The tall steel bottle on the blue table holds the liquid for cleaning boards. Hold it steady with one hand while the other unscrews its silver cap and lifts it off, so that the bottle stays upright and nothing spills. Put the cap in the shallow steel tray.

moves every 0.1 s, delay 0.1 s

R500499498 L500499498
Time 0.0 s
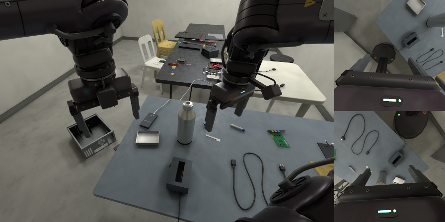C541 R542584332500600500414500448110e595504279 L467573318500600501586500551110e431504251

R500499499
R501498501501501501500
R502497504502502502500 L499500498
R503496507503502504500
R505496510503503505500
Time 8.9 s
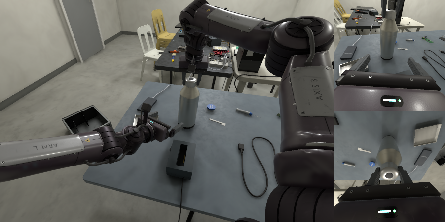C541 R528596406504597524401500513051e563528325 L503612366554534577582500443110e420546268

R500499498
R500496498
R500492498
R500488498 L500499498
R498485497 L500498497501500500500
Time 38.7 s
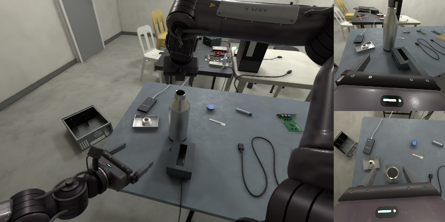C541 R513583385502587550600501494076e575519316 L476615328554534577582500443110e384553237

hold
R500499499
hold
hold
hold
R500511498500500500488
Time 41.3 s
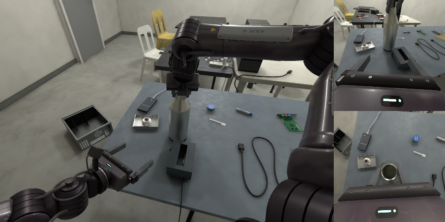C541 R515596384502587549600500495045e579525318 L476615328554534577582500443110e384553237

R498486499
R499489498
R500492497
Re496496500
hold
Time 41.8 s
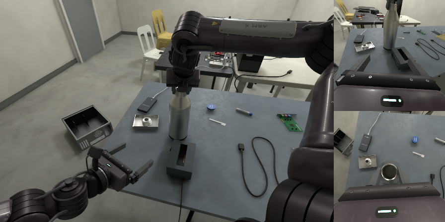C541 R515593384502587549600500495045e579524317 L476614328554534577582500443110e384553237

R499497498
R499497498
hold
R499497498
hold
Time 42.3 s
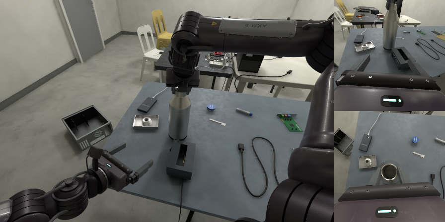C541 R515593384502587550600500495045e578523317 L476615328554534577582500443110e384553237

R499497498
hold
hold
R502497502
R505497506
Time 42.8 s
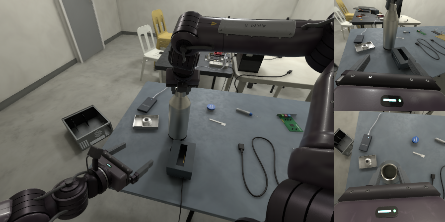C541 R514593384502587550600500495045e578523317 L476615328554534577582500443110e384553237

R508497511
R510497515
R512497520
R514497522
R515496524
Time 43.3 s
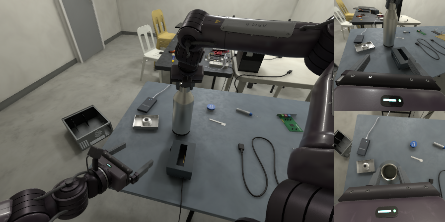C541 R520593394502587549600500495045e579525317 L476615328554534577582500443110e384553237

R515496523e497509506
R513498520e496509506
R510500516e496507505
R506502509e497507505
R502505503e498508505
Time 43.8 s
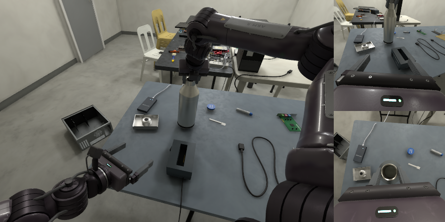C541 R527594406502587550600500495045e578528319 L476614327554534577582500443110e384553236

R500504499e497505504
R500502498e497502502
R500499497
hold
hold
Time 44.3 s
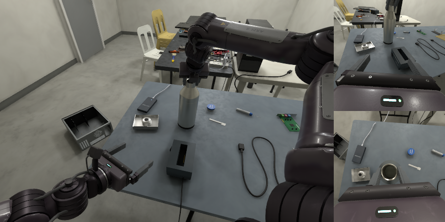C541 R527596407502587550600500495045e579531320 L476615327554534577582500443110e384553236

hold
R500500498500500500519
hold
hold
hold
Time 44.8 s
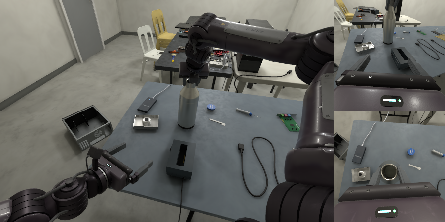C541 R527597407502587550600500495046e579531321 L476615328554534577582500443110e384553237

hold
hold
R500495497
R499488494
R499479490
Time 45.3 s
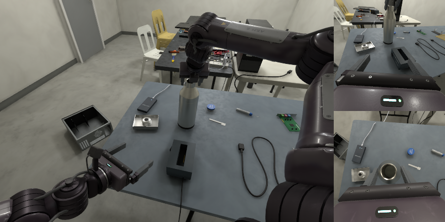C541 R528596406502587550600500495064e579531320 L476615328554534577582500443110e384553237

R499470487
R499465485
R499462484
R499463484e496484494
R499466486e495482493
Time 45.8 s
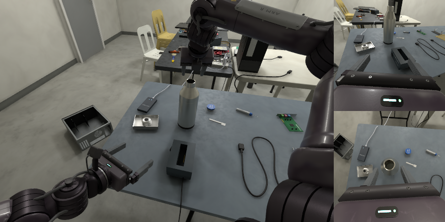C541 R527579399502587550600501495064e581527318 L476615328554534577582500443110e384553237

R499474489e495485495
R499483492e495488496
R500490495e496492498
Re496496500
hold
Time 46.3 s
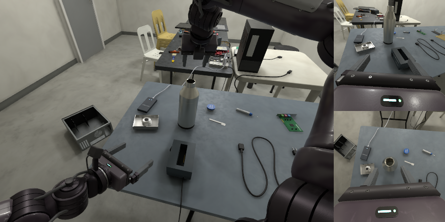C541 R527568396502587550600500495064e580520314 L476615328554534577582500443110e384553237

R500499498
hold
hold
hold
hold
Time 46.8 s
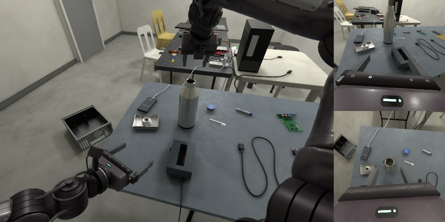C541 R527568396502587550600500495064e580519314 L476615328554534577582500443110e384553237

hold
hold
hold
hold
hold
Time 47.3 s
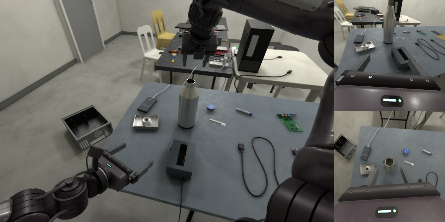C541 R527568396502587550600500495064e580519314 L476615328554534577582500443110e384553237

done
